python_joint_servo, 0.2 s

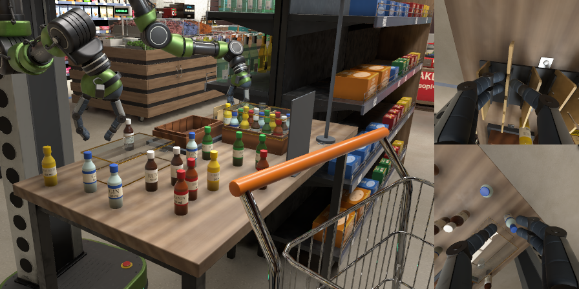R joints 22 -6 116 27 -93 124, 422 -322 1004, -12 -10 -99, -76 -63 16, 32, tips 0 -25 146, 12 24 147, -12 24 147. L joints 46 20 65 32 -73 119, 465 547 893, -14 -9 -99, 97 -20 -12, 9, tips 0 14 145, 12 -12 147, -12 -12 147. Torso joints 788. Base. Camera 1004 -1033 1283, -35 88 -32, 93 37 3
right.servo_j([0.376, -0.096, 2.021, 0.469, -1.629, 2.169])
right.gripper.move(0.032)
right.move_thumb(0.000, -0.025, 0.146)
right.move_index(0.012, 0.024, 0.147)
right.move_middle(-0.012, 0.024, 0.147)
left.servo_j([0.806, 0.344, 1.141, 0.563, -1.282, 2.075])
left.gripper.move(0.009)
left.move_thumb(0.000, 0.014, 0.145)
left.move_index(0.012, -0.012, 0.147)
left.move_middle(-0.012, -0.012, 0.147)
torso.move(0.788)
base.move(0.000, 0.000, 0.000)

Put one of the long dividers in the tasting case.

left.servo_j([0.807, 0.345, 1.134, 0.565, -1.275, 2.070])
left.gripper.move(0.000)
left.move_thumb(0.000, 0.009, 0.145)
left.move_index(0.012, -0.006, 0.147)
left.move_middle(-0.012, -0.006, 0.147)
